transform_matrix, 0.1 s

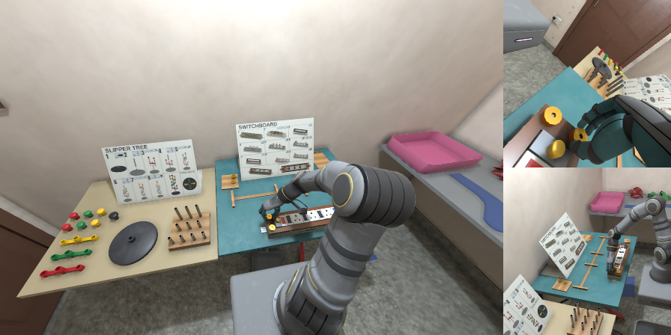R 364 9 69, -1 0 -100, 12 99 0, 18, tips 15 25 104, 21 55 105, 6 55 105. Base. Head -10 44. Camera 20 145 695, 71 -12 -69, -17 -98 0
matrix: -0.993 0.116 -0.009 0.364 0.116 0.993 -0.001 0.009 0.008 -0.002 -1.000 0.069; gripper: 0.018; thumb: 0.015 0.025 0.104; index: 0.021 0.055 0.105; middle: 0.006 0.055 0.105
base: 0.000 0.000 0.000
head: -0.173 0.766

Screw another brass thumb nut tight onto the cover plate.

matrix: -0.942 -0.336 -0.007 0.365 -0.336 0.942 0.003 0.009 0.005 0.005 -1.000 0.071; gripper: 0.020; thumb: 0.014 0.023 0.104; index: 0.021 0.056 0.105; middle: 0.006 0.057 0.105
